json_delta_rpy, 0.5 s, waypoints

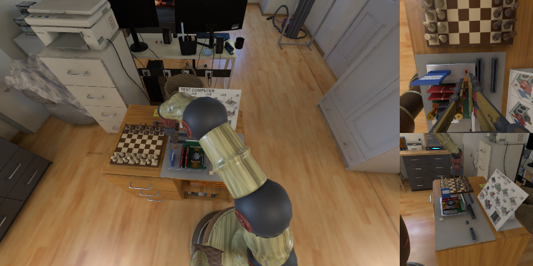R 507 458 122, 0 -1 -100, 99 13 -1, 8. Camera 47 212 964, 54 10 -84, 18 -98 0

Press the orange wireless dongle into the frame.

{"arm": {"position": {"x": -0.5, "y": 6.9, "z": -35.5}, "rotation": {"roll": 0.7, "pitch": -0.3, "yaw": -0.1}, "grip": 0.00}}
